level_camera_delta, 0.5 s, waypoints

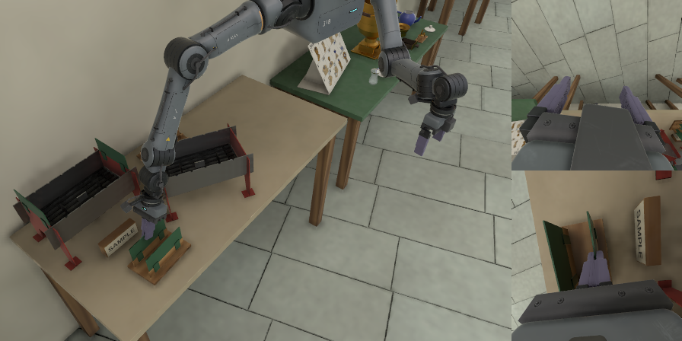R -352 1080 799, -21 93 -31, -84 0 55, 3. L 541 866 988, 0 100 0, -75 0 -66, 94. Base. Camera 1937, 0 71 71, 100 1 0

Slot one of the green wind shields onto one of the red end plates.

R500391501500500500497 L500500500 B500500500
